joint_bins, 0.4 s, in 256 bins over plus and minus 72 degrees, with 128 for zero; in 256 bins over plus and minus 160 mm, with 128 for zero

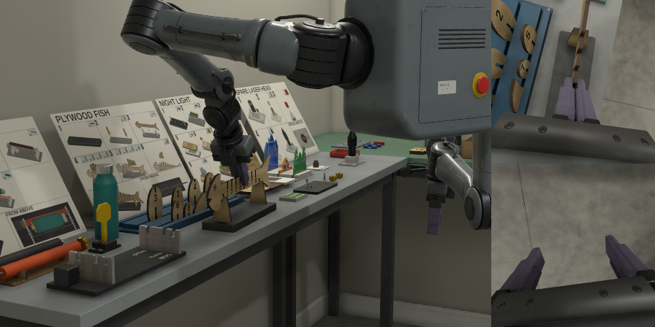R joints -10 -4 29 118 15 -104 99, 324 -430 812, 9 -1 -100, 60 -80 6, 94. L joints 103 34 -122 107 -32 -2 -79, 523 54 961, 26 -46 -85, -87 -49 0, 6. Torso joints 515. Base. Camera -1063 1220 1321, 79 -59 -16, -60 -80 -1

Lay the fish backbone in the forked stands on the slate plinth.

128 128 128 128 128 128 128 255 126 127 128 127 129 127 127 0 128 128 128 128
